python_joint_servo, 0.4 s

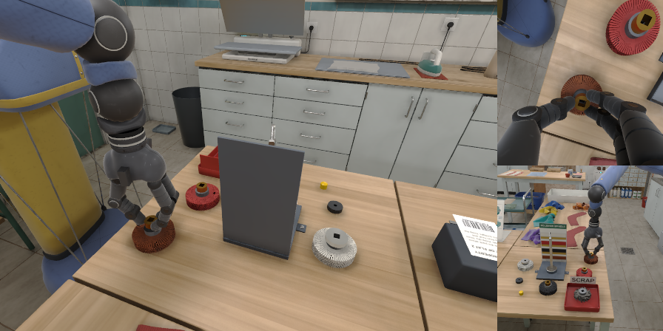R joints 109 55 -127 115 -67 1 136, 656 -380 63, -1 -1 -100, 98 19 -1, 16, tips 0 -19 176, 15 19 178, -15 19 178. Torso joints 699. Camera 951 -726 460, -18 82 -54, 98 22 1
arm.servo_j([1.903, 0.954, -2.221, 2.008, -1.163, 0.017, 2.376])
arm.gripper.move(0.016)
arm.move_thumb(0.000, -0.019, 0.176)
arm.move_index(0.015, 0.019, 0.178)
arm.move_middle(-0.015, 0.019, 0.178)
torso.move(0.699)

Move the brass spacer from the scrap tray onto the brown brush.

arm.servo_j([1.896, 0.952, -2.221, 2.003, -1.159, 0.013, 2.374])
arm.move_thumb(0.000, -0.020, 0.176)
arm.move_index(0.015, 0.021, 0.178)
arm.move_middle(-0.015, 0.020, 0.178)
